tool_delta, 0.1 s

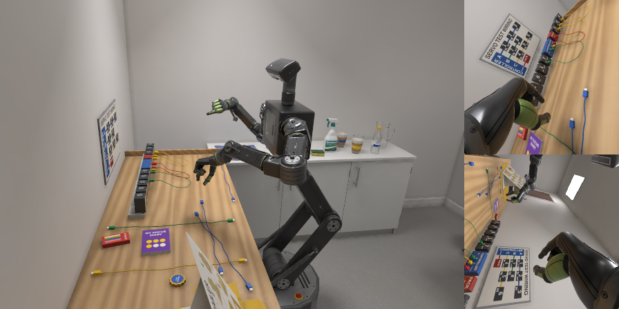R -120 452 1902, -87 28 -41, 28 -40 -87, 7, tips 15 31 124, 15 63 126, 7 43 74, -10 40 66, -21 39 60. L -116 620 1330, -32 94 -10, 77 20 -61, 13, tips 15 -27 125, 15 -66 126, 7 -44 74, -10 -40 66, -21 -39 60. Base. Camera 781, 1 35 94, 100 -3 0

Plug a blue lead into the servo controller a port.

R500498501500500500499t500501500i500500500m500500500r500500500l500500499 L500499500500500500499t500500500i500500500m500500500r500500500l500500500 B501495451
